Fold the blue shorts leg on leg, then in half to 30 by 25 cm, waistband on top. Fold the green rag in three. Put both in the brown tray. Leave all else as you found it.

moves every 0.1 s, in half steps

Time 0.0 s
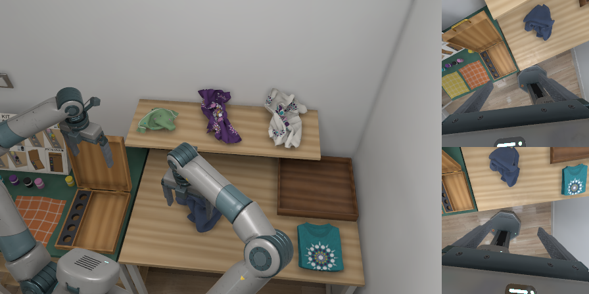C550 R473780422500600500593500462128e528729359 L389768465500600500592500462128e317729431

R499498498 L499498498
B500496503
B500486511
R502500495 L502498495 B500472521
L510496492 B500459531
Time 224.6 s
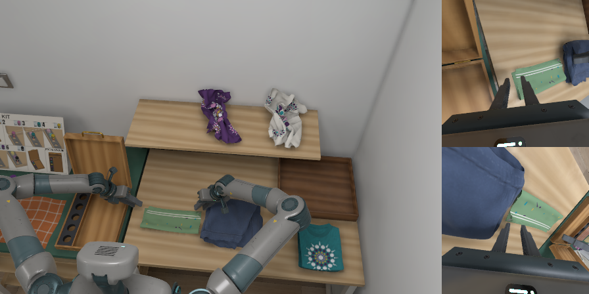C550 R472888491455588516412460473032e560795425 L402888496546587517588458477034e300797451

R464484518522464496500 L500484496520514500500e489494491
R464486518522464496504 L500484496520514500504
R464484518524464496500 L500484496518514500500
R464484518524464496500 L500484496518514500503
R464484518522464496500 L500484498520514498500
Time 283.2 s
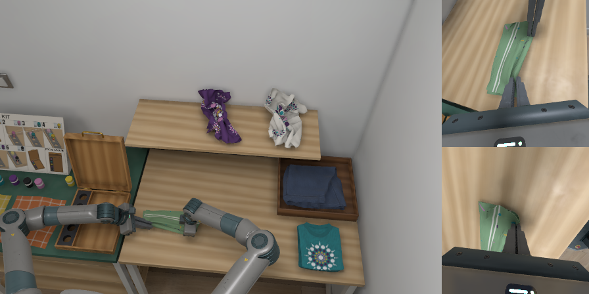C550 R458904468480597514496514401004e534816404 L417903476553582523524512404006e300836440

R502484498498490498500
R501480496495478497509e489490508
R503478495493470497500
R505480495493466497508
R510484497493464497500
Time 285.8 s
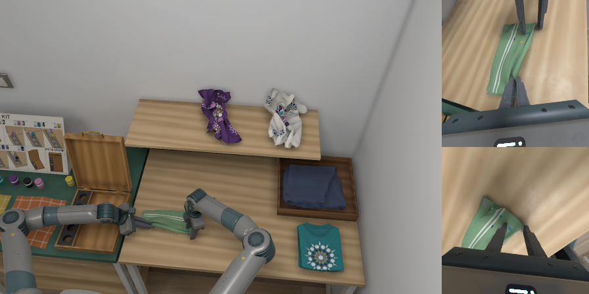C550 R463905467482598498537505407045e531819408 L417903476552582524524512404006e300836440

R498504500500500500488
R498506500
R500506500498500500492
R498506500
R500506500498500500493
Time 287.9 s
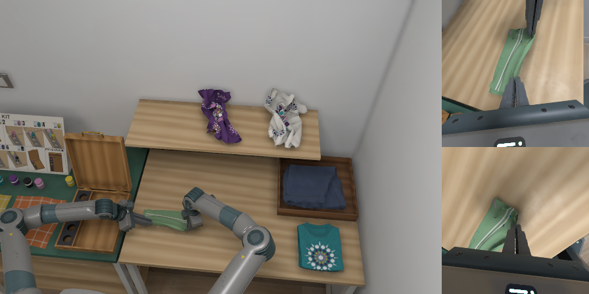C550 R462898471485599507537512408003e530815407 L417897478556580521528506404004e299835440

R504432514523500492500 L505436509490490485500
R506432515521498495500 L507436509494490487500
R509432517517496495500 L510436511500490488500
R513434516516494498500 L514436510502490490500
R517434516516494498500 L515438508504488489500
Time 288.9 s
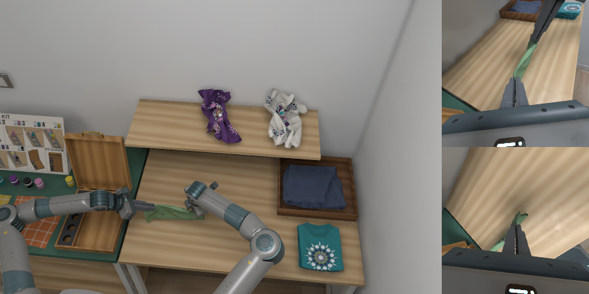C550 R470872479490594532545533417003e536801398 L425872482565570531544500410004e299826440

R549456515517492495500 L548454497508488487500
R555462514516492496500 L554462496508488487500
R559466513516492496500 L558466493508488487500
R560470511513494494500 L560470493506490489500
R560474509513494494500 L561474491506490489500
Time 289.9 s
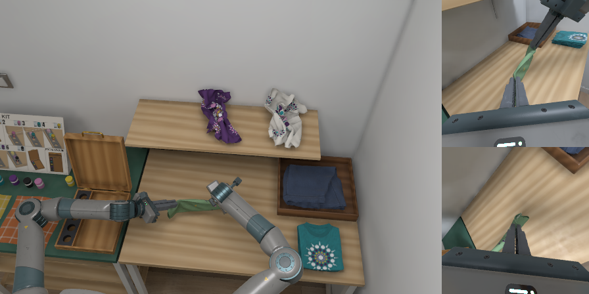C550 R495862484491587548555544429003e550803382 L451861479569556547556500417004e318829447

R549492503508496497500 L549492488503494493500
R536494500 L537494492503496495500
R526496500504498497500 L525494494503496495500
L513496494
L503498495
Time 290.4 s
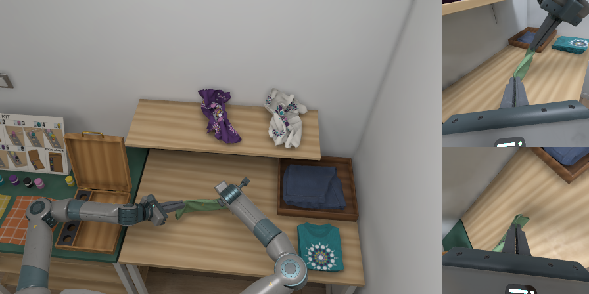C550 R502861484492586550557546431003e553805378 L458861478569552550559500419004e326832449

R500496498502500500500
hold
L498498498
R498498498
hold
R496498499
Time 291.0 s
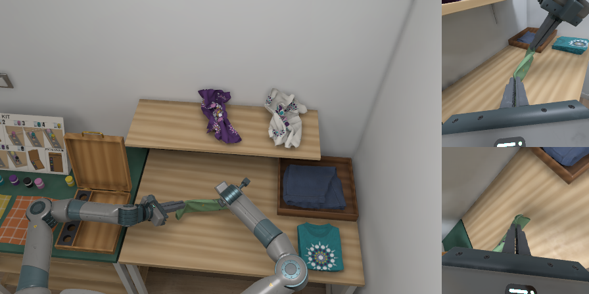C550 R502861484492586551557546432003e553805378 L458861478569552550559500419004e327832449

R494498499 L494498499
R494498499
Re493492505
hold
hold
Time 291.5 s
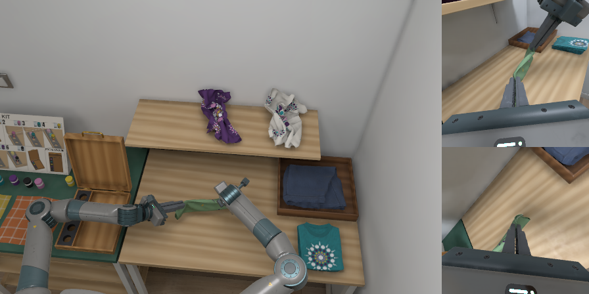C550 R502861484492586551557546432003e553804378 L457861478569552550559500419004e326832449

hold
hold
hold
Le506528499
Re499506506 Le509554503
Le514572500
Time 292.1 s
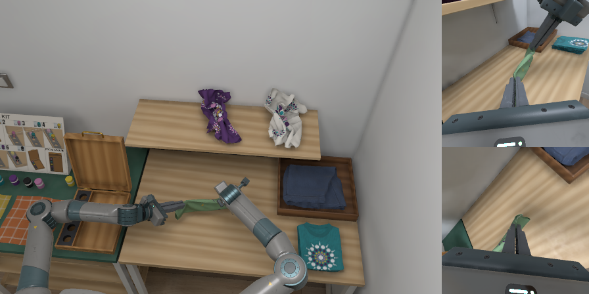C550 R502861484492586551557546432003e553804378 L457861478569553550559500419004e327835449

Le516578498
Le514568496
hold
hold
L498498498500498500500
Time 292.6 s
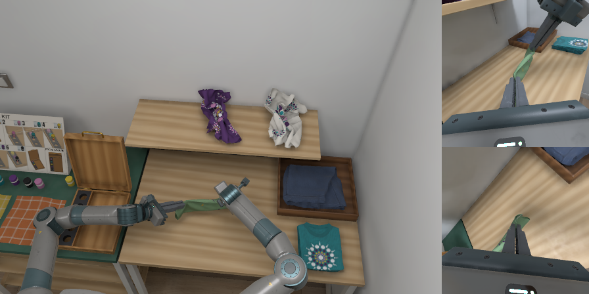C550 R502861484492586551557546432003e553804378 L457861478569552550558500419004e329847449

hold
hold
hold
hold
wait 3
B502498498
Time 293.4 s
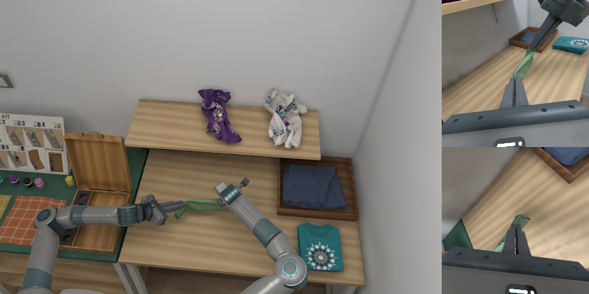C550 R502861484492586551557546432003e553804378 L457861478569553550559500419004e329847449

B510493493
B520486485
B530478478
B538471472
B544466467
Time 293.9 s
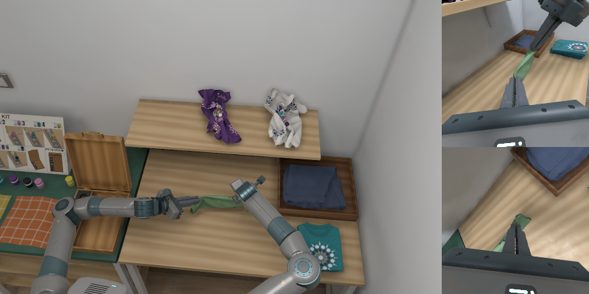C550 R522861488495586551552546428003e567804379 L478861485572553546554500416004e348847463

B548463463
B550461461
B550462461
B547464463
B542467467
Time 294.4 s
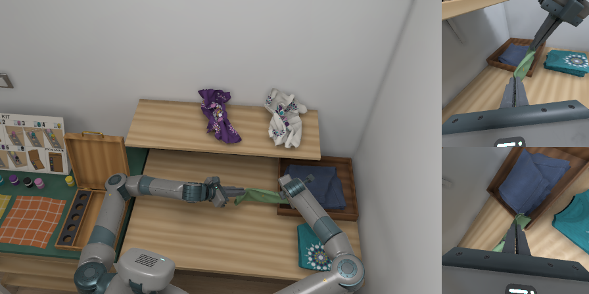C550 R571862491502586551541546422003e599804376 L526861494577553535541500409004e395846491

B536472473
B528479479
B518487486
B508495493
hold
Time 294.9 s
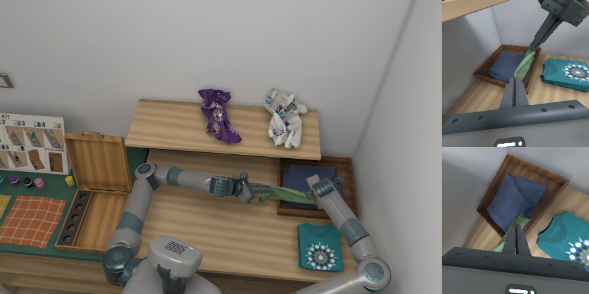C550 R595862490505586551536546419003e615804374 L551861496579553530535500406004e419846503

hold
hold
hold
hold
hold
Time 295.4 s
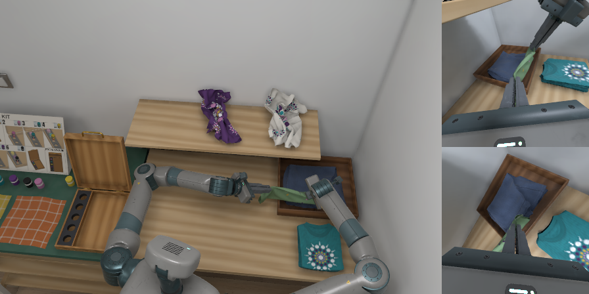C550 R595862490506586551536546419003e615804374 L550861496580553530535500406004e419847503

R495496498500500500500
hold
R497496499
hold
hold
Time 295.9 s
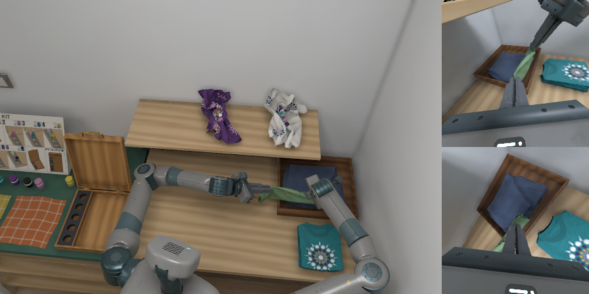C550 R594861490506586551536546419003e615804374 L550861496580553530535500406004e419847503

hold
hold
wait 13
R506498499 L506498499
R515498500 L514498498500502500500
R530498499502502499500 L530500498
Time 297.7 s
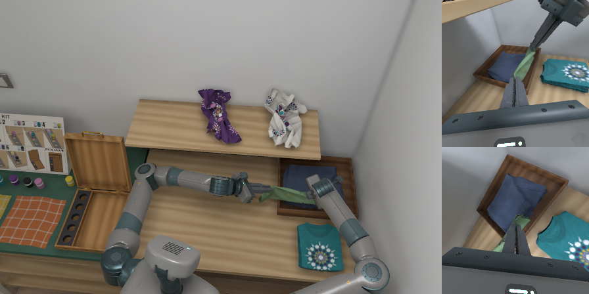C550 R596861490506586551536546419003e615805374 L551861496580553530535500406004e420847503

R540498501504502498500 L541500499499504503500
R548498504 L547500501499504503500
R549500506503502497500 L547500503499504503500
R550502508503502497500 L546502505499504503500
R548502509505502496500 L547504507499506503500
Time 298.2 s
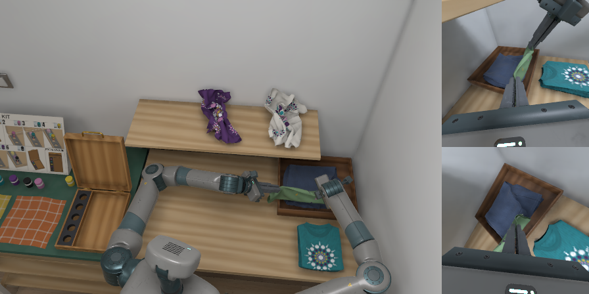C550 R605862491507585553536547419003e616807372 L561861497579555527532500405004e428845501

R549502511 L546504510499506503500
R549502511505502498500 L546504510499506503500
R548504513 L546504510499504503500
R547506516503502497500 L545506512499504503500
R545508517505502496500 L544508515
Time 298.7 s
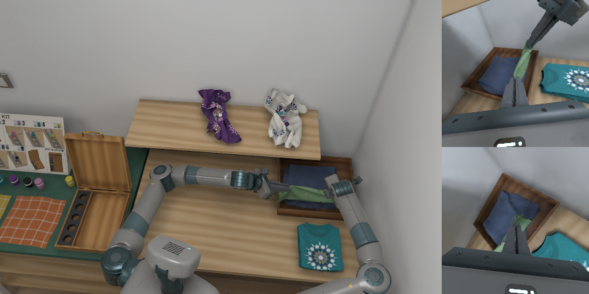C550 R616863494509583555536549420003e617810372 L571863499579557523528500404004e437844499

R544510520505500496500 L543510518
R541512519507500497500e500512513 L541514519501500497500e532504488
R539516522505500498500 L540516519
R535520524507500497500 L534520526
R530524528 L528522529501500497500
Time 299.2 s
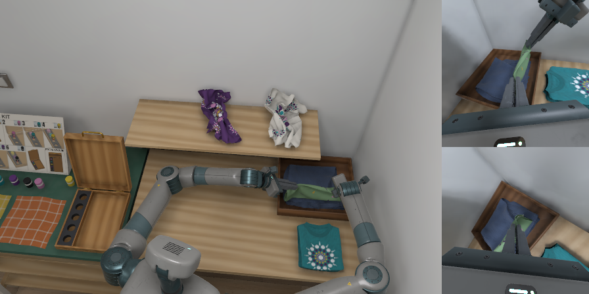C550 R625867499511581558537551422003e617812374 L581867503579557523528500404004e444844497

R523526531505500496500 L522524534
R515526537505498498500 L513524538502500495500
R509526540505498498500 L507524539
R506526541 L505526540502500495500
R504526542505498498500 L503526540
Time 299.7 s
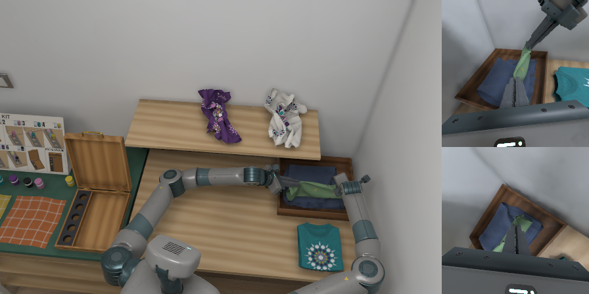C550 R630873507511579560538553424003e616816380 L584872511581555523527500404004e446848496

R503526540504498500500 L503524540501500497500
R505526540 L503524540
R503526540500498500500 L503524540500500500500
R504524542 L502524543499500503500
R500524544498498501500 L502522543
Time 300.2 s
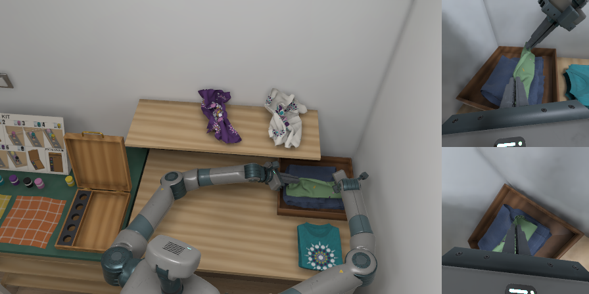C550 R631879516510578561539554425003e613821389 L586878520581554523527500404004e447851495

R502522543498500501500 L500522544500500504500
R501524541496500502500 L501522541500498504500
R501524541 L501522541499498507500
R500524539498500501500 L500522539499500507500
R501524537497500499500 L501520537497500508500
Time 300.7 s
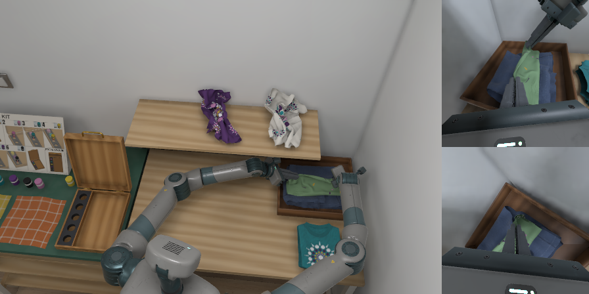C550 R632885525508580560539552424003e607825401 L587884530578558522527500404004e451850493

R502520532 L500518533499500507500
R500514524497500499500 L500512524498500505500
R500508515 L499508516500500504500
R499502507
hold
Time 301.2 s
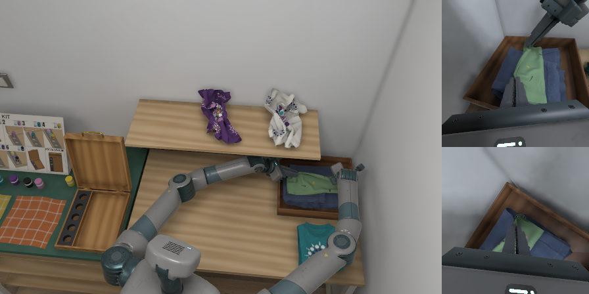C550 R632888530508581558539551424003e603828409 L588887535576561521527500404004e456850491

L496498500
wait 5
R497496497 L497496497
R498494496500500500500
hold
hold
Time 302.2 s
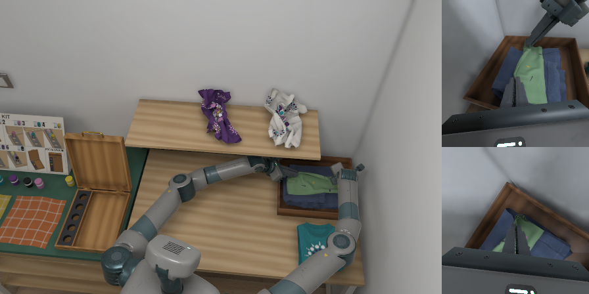C550 R633888530508581558539551424003e602828409 L587887535576561522527500404004e456850491

hold
R497498499502504504500 L497496499503502501500
R496498500501510508500 L496496502507506501500
R496498502501518513500 L497496503512512501500
R496498502501522517500 L495498504518518501500
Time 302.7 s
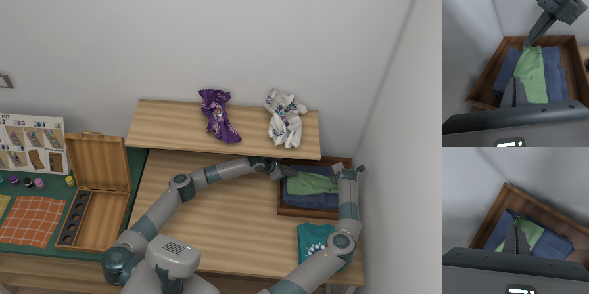C550 R633888531508581558531553422003e602828409 L588887536576561521523505403004e456849491

R497498503502526519500 L495498504520522500500
R497498503503526521500 L495498504521522502500
R497498503503528521500 L498496505521522502500
R497498503503528521500 L498496505521522502500
R498500505503528521500 L496498506521522502500
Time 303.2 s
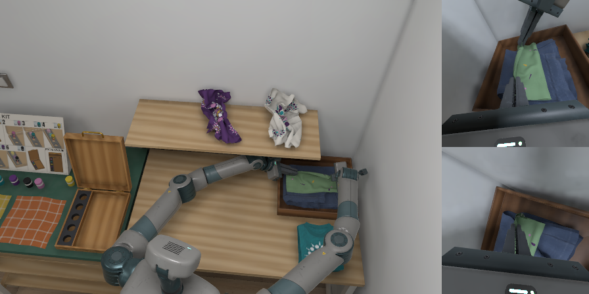C550 R633889532507581558507558419003e601829411 L587887537579559517507519402004e456850490

R496500506503528521500 L494498507521522502500
R498500505503528521500 L495498509521522502500
R498500505503528521500 L497498508521522502500
R498500505503528521500 L497500508521522502500
R498502505502528519500 L496502506521520502500
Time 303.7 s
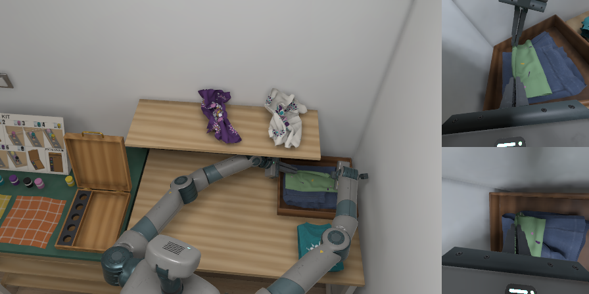C550 R633890533506581558481558421003e599830413 L587887539580558513490534406004e458851489

R496504506502528519500 L496504506521520502500
R497506508504528518500 L495506509521520502500
R496506506504526518500 L495506509520520500500
R498506505502522514500 L495506509518518501500
R497504503501518513500 L495504504513514500500
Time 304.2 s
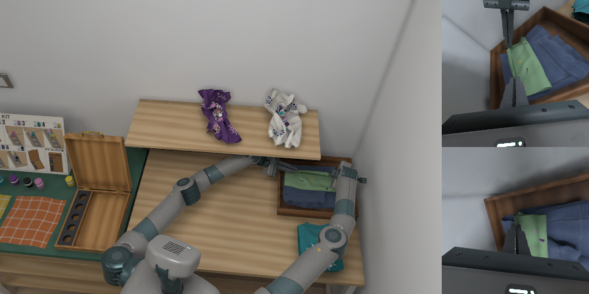C550 R633891535506581558460556427003e597831416 L587889542581557509477546414004e461852488

R496502502501512508500 L496502502509510500500
hold
hold
R497496497500502500500
hold
hold
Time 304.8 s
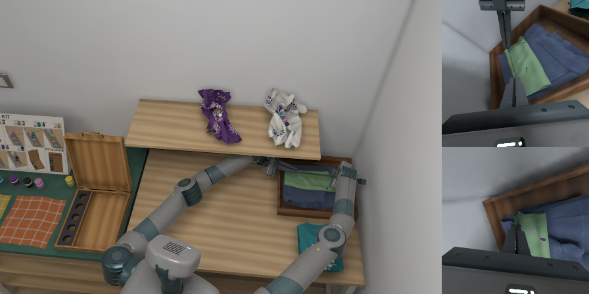C550 R633892536506581559455555429003e596831417 L587890542582557508474548416004e462852487

hold
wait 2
L494496496
L493496494
hold
hold
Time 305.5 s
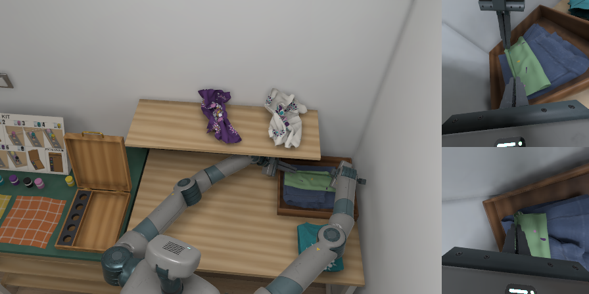C550 R633892536506581559455555429003e596831417 L587890542582557508475548416004e462852487

hold
R500494500500500500513 L498494501500500500512
R502492504500500500523 L498492505500500500522
R501490508 L500490509
R501490508 L500490509502500499500
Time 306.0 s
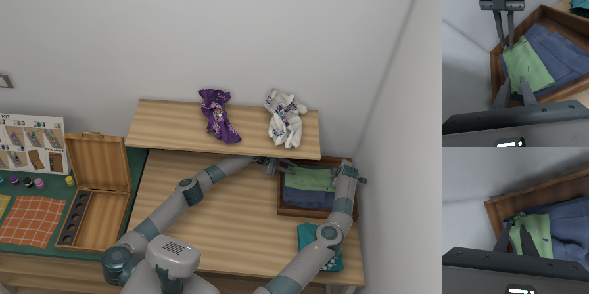C550 R634891537506581558455555429026e594832419 L587889543582557508474548416026e464851486

R497490517506500499500 L500492513506500499500
R495494522513500499500 L497494521513500499500
R494496529516500497500 L497496528517500499500
R494496531516500497500 L498496529517500499500
R496490526516500497500 L498488525517500499500
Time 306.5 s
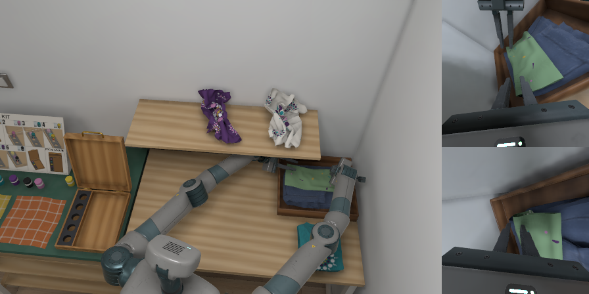C550 R634891543507576565455561434026e592834422 L588888549582556513474556421026e469848483

R498480519514500498500 L495480518514498498500
R495462504513500499500 L491468504513498499500
R490452492508500499500 L487460491510498498503e451504533
R488456479504496494500e532470464 L486464478503496497500e448506535
R489468470502492490500 L485474467494494496500
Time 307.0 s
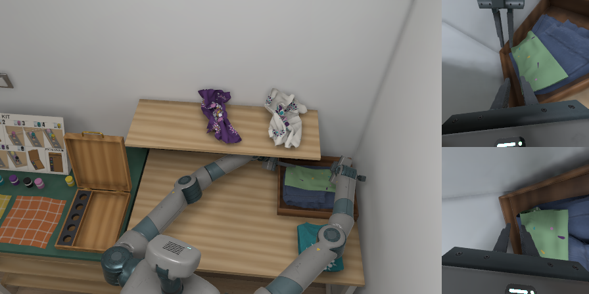C550 R633884543508571570458566438026e596832417 L587882549582554518477561425029e463848487

R485478458500486485500 L484480455483490492500
R484480450497482479500 L481480445475486489500
R482478442496480476500 L479480439471482489500
R480476441496480476500 L480480437470482487500
R481478445496480477500 L482482440471484489500
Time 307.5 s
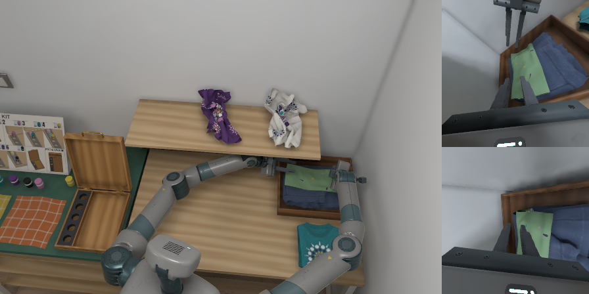C550 R631880533510571570477570433026e606824403 L584879538584551519490548413029e449850494

R485482452497482479500 L483486448474486490500e466506513
R488486464498486486500 L486486460481490491500
R490488474498490490500 L489488472486492493500
L492492482
hold
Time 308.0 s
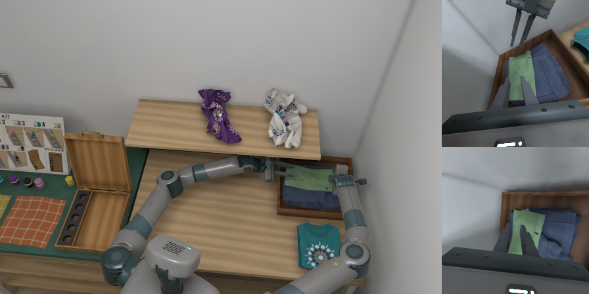C550 R629878527511571570489571430026e610820395 L582877532585549519499538407029e443851496

hold
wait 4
L499498498
L500498500
hold
L497498499
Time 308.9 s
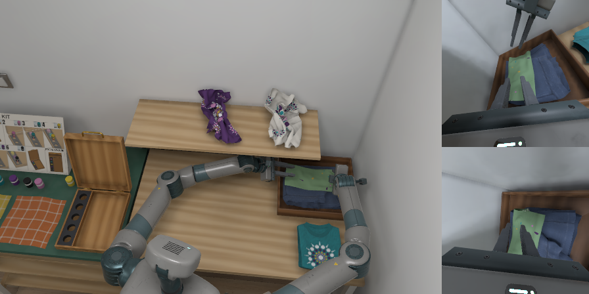C550 R629878527511571570489571430026e610820395 L583877532585549518498538407029e443851496

hold
hold
B497501501
B490504503
B479507507
R491490495501500497500 B467511510
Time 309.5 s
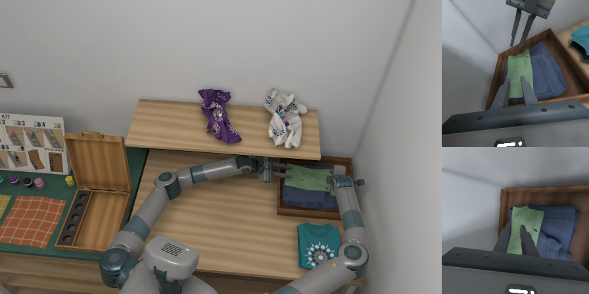C550 R625879526510571570489570430026e606820393 L578878530585549519499537407029e438851493

B457514513
L495492493500500500500 B449517515
B443519518
B440520519
B438521519
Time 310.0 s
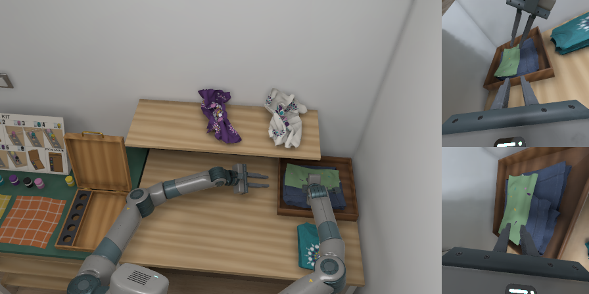C550 R594878514506571570494571430026e584820381 L547877515584549524505537407029e410851470

B438521519
B441519519
B446517518
B452516515
R500502500 B461514512
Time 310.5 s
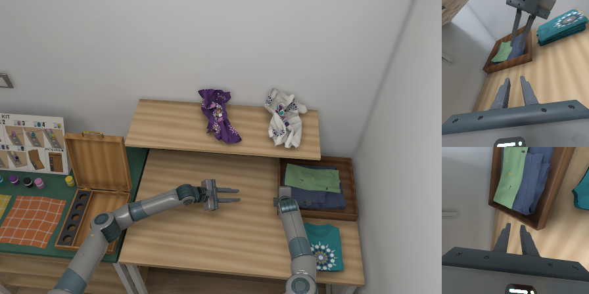C550 R561877499502571571499571429026e560820366 L515877497582549530511538408029e381851443

B471510509
B481506506
hold
hold
hold
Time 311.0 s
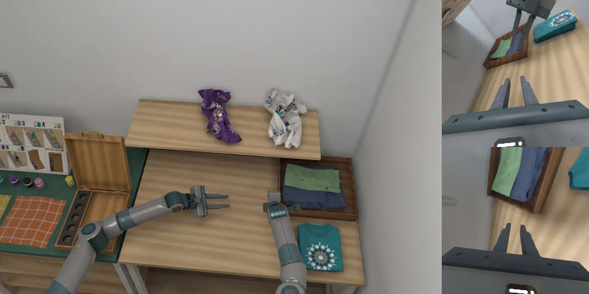C550 R552878494500571571500571429026e554820361 L506877491581549531513537408029e374851435

hold
hold
hold
hold
hold
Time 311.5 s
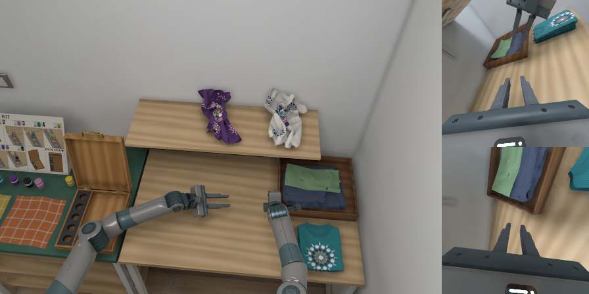C550 R552877494500571571500571429026e554820361 L506877492581549531513537408029e373851435

hold
hold
hold
hold
hold
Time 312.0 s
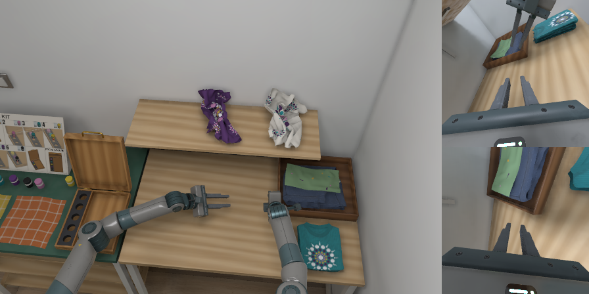C550 R552878494500571571500571429026e554820361 L506877492581549531513537408029e373851435

hold
hold
hold
hold
hold
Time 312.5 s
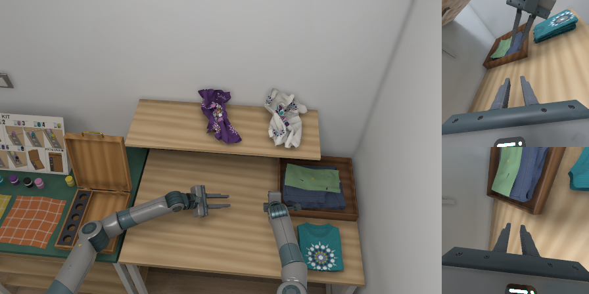C550 R552878494500571571500571429026e554820361 L506877492581549531513537408029e373851435

done
